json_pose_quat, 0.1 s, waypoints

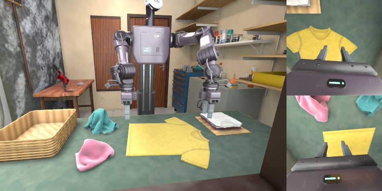R 593 -205 176, 0 0 -100, -100 9 0, 45. L 630 185 176, 0 0 -100, 100 -9 0, 45. Base. Camera 1250 -227 453, -95 14 -27, 15 99 0
{"right": {"position": [0.593, -0.205, 0.176], "rotation": [0.000, -0.673, 0.740, -0.001], "gripper": 0.045}, "left": {"position": [0.630, 0.185, 0.176], "rotation": [0.000, 0.740, 0.673, 0.000], "gripper": 0.045}, "base": [0.000, 0.000, 0.000]}

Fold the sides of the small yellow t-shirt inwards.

{"right": {"position": [0.593, -0.204, 0.141], "rotation": [0.000, -0.673, 0.739, -0.001]}, "left": {"position": [0.630, 0.185, 0.141], "rotation": [0.001, 0.740, 0.673, 0.001]}}
